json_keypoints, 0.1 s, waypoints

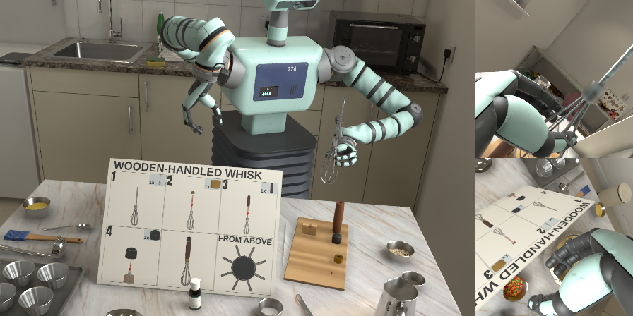R 548 -386 1171, 1 48 -88, -34 -82 -46, 36, tips 13 15 105, 18 63 105, 3 64 105. L 459 17 1002, 35 -94 0, -94 -35 0, 21, tips 13 -21 104, 19 -53 105, 4 -56 105. Base. Camera 1563 -699 1582, -85 32 -42, 34 94 5
{"right": {"points": [546.5, -444.3, 1276.5, 557.4, -363.3, 1184.2, 538.2, -409.6, 1158.5], "thumb": [12.7, 14.8, 104.8], "index": [17.7, 63.4, 105.4], "middle": [3.5, 63.8, 105.1]}, "left": {"points": [417.7, 129.8, 1002.3, 440.1, 10.1, 1002.0, 478.5, 24.3, 1002.1], "thumb": [13.3, -20.8, 104.3], "index": [18.8, -52.6, 105.3], "middle": [3.9, -56.2, 105.3]}, "base": [0.0, 0.0, 0.000]}

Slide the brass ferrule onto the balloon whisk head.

{"right": {"points": [546.7, -444.5, 1275.9, 557.8, -363.4, 1183.7, 538.5, -410.0, 1157.9], "thumb": [12.8, 14.1, 104.6], "index": [17.7, 63.6, 105.4], "middle": [3.4, 64.5, 104.3]}, "left": {"points": [418.4, 129.6, 1002.9, 446.8, 12.3, 1001.9, 471.5, 21.2, 1002.1], "thumb": [17.5, -49.2, 93.3], "index": [17.0, -35.2, 98.2], "middle": [4.0, -44.2, 100.3]}, "base": [0.0, 0.0, 0.109]}
